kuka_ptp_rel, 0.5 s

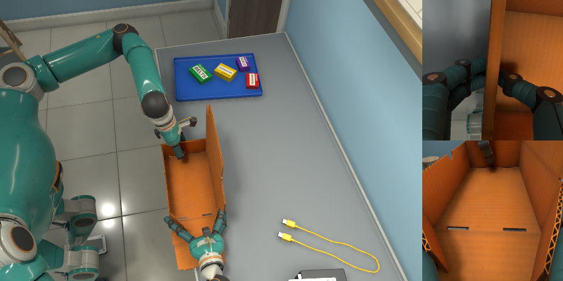R joints 56 60 -13 89 132 -74 15, 528 -169 25, -3 97 -25, 100 3 1, 126, tips 0 -86 140, 12 70 148, -12 66 145. L joints 117 52 -70 110 -99 89 -6, 519 44 26, 24 -4 -97, -1 -100 4, 4, tips 0 7 141, 12 -13 145, -12 -14 145. Torso joints 313. Base. Camera 466 -567 991, 13 54 -83, 98 -21 1

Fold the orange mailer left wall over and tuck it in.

R: PTP_REL {A1 -0.04, A2 0.01, A3 0.04, A4 -0.02, A5 0.04, A6 -0.04, A7 -0.05}
R: GRIP(121.5)
L: PTP_REL {A1 0.17, A2 -0.30, A3 -0.07, A4 -0.15, A5 -0.02, A6 0.29, A7 -0.01}
L: GRIP(0.0)
L: SET_thumb({thumb_x 0.0, thumb_y 9.2, thumb_z 5.6})
L: SET_index({index_x 0.0, index_y -9.6, index_z 4.7})
L: SET_middle({middle_x 0.0, middle_y -8.7, middle_z 4.6})
